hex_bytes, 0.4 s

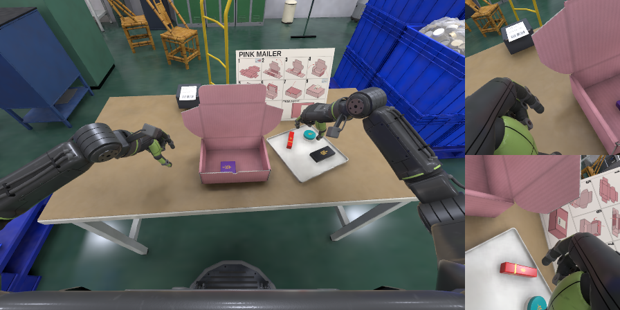R 274 469 473, 16 97 18, -73 0 69, 45, tips 15 5 125, 15 88 126, 6 44 74, -10 41 66, -21 39 60. L -200 458 359, 34 94 2, 6 0 -100, 37, tips 15 -11 124, 15 -83 125, 6 -44 75, -10 -40 66, -22 -39 59. Base. Head 0 52. Camera 1394, 0 79 61, 100 0 0

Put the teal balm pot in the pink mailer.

5808918D88F17F9BA882080080080080180E8008008008008008008008008008008008008008008008009C2800800800800800800800800800800800800800800800800800800800800
